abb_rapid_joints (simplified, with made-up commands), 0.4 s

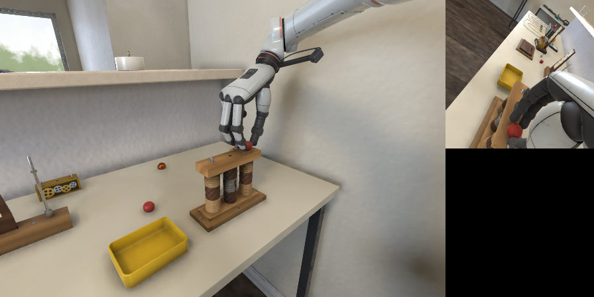R joints 26 17 82 -4 117 -151, 547 -110 180, 0 0 -100, 10 99 0, 25, tips 19 42 177, 34 88 178, 9 88 178, -15 61 79, -31 59 72. Torso joints 347. Base. Camera 186 276 360, 72 -60 -36, -65 -76 -1
MoveAbsJ [26.4,16.6,82.1,-4.5,116.7,-150.7], v10, fine, tool0;
g_MoveTo 25.4;
Set_thumb [19.1,41.5,177.2];
Set_index [34.0,88.2,177.8];
Set_middle [9.1,88.3,177.6];
Set_ring [-14.6,61.0,79.5];
Set_little [-31.2,59.3,71.7];
Set_torso [347.5];
Set_base [0.0,0.0,0.0];

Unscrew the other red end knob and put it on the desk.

MoveAbsJ [28.2,1.2,100.9,14.3,82.0,-106.8], v200, fine, tool0;
g_MoveTo 34.5;
Set_thumb [20.7,38.2,176.1];
Set_index [34.0,93.2,177.8];
Set_middle [9.1,92.9,177.7];
Set_ring [-14.5,58.9,88.3];
Set_little [-30.0,55.7,79.3];
